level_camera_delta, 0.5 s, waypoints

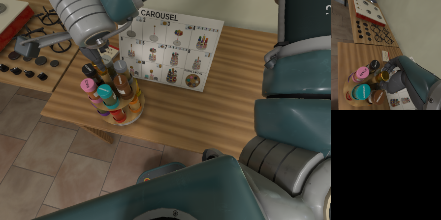R -194 349 305, -1 100 -1, -55 0 84, 25, tips 14 27 124, 24 69 125, 6 67 125, -10 40 62, -21 39 55. Base. Head -17 66. Camera 643, 0 91 41, 100 0 0

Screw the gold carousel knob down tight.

R498501499500582499485t505529488i498487496m500487494r500501496l500501497 B500500500 E501500
